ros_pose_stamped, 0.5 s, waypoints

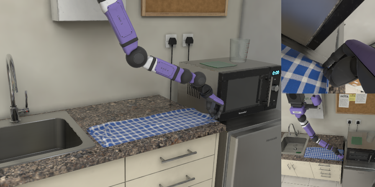R 546 -143 926, -2 0 -100, 98 -22 -2, 0, tips 15 47 119, 22 58 122, 4 55 122, -13 51 119, -28 53 107. Base. Camera -484 -1159 1451, 48 83 -28, 87 -50 1
pose: {position: {x: 0.5460, y: -0.1432, z: 0.9255}, orientation: {x: -0.780, y: -0.626, z: 0.008, w: 0.009}}
gripper: {position: 0.0000}
thumb: {thumb_x: 0.0152, thumb_y: 0.0471, thumb_z: 0.1186}
index: {index_x: 0.0216, index_y: 0.0578, index_z: 0.1218}
middle: {middle_x: 0.0036, middle_y: 0.0547, middle_z: 0.1217}
ring: {ring_x: -0.0125, ring_y: 0.0505, ring_z: 0.1193}
little: {little_x: -0.0276, little_y: 0.0528, little_z: 0.1068}
base: {forward: 0.0000, left: 0.0000, turn_left: 0.000}

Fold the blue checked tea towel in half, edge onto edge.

pose: {position: {x: 0.5515, y: -0.1424, z: 0.9542}, orientation: {x: -0.780, y: -0.626, z: 0.008, w: 0.009}}
thumb: {thumb_x: 0.0212, thumb_y: 0.0787, thumb_z: 0.0965}
index: {index_x: 0.0198, index_y: 0.0316, index_z: 0.1098}
middle: {middle_x: 0.0046, middle_y: 0.0450, middle_z: 0.1171}
ring: {ring_x: -0.0125, ring_y: 0.0504, ring_z: 0.1193}
little: {little_x: -0.0276, little_y: 0.0521, little_z: 0.1068}
base: {forward: -0.0002, left: 0.0000, turn_left: 0.000}
